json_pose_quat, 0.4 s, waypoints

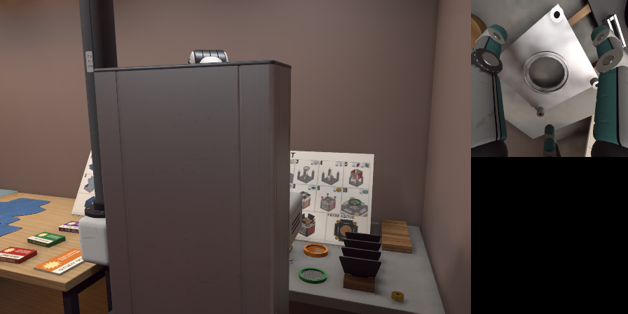R 624 360 862, 0 0 -100, -3 100 0, 158, tips 0 -90 147, 85 -28 147, 53 73 147, -53 73 147, -86 -28 147. Base. Camera -557 -240 1262, 92 36 -17, 36 -93 -1
{"arm": {"position": [0.624, 0.360, 0.862], "rotation": [0.000, -0.014, 1.000, -0.001], "gripper": 0.158, "thumb": [0.000, -0.090, 0.147], "index": [0.085, -0.028, 0.147], "middle": [0.053, 0.073, 0.147], "ring": [-0.053, 0.073, 0.147], "little": [-0.086, -0.028, 0.147]}, "base": [0.000, 0.000, 0.000]}

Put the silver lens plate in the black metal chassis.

{"arm": {"position": [0.623, 0.359, 0.821], "rotation": [0.001, -0.014, 1.000, 0.000], "thumb": [0.000, -0.091, 0.147], "index": [0.086, -0.027, 0.147], "little": [-0.085, -0.027, 0.147]}}
